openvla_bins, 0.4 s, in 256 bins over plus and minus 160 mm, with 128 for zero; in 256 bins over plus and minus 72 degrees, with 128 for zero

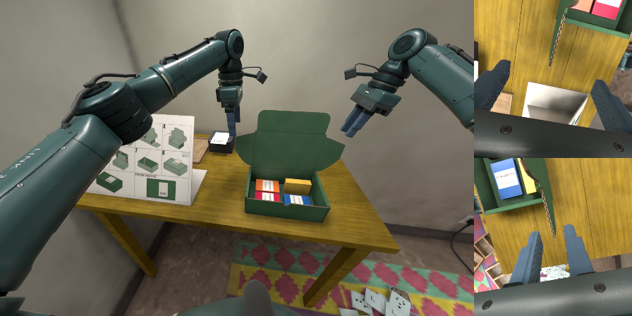R 333 -83 473, -26 76 59, 14 -57 81, 26. L -6 -107 510, 7 82 57, -14 58 -81, 93. Base. Camera 1232, 0 -81 -58

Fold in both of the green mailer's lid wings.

131 133 127 128 128 128 60 131 133 132 128 128 128 122 128 128 128
